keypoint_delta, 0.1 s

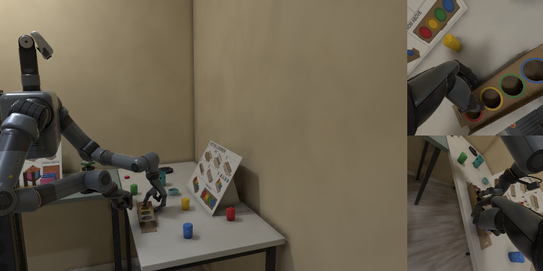R -340 561 1223, 15 99 -1, 41 -6 91, 0, tips 35 78 94, 30 110 120, 6 40 65, -13 37 59. L -247 597 1383, -46 88 -12, -85 -47 -21, 41, tips 15 -11 124, 25 -68 124, 6 -70 124, -13 -41 61. Base. Camera 622, 0 18 98, 100 1 0

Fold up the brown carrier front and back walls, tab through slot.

R517496492475501485480504483t500500499i500500500m500500499r500500500 L497511502516509505490493498t503480498i500500500m500502500r500500500 B500500500
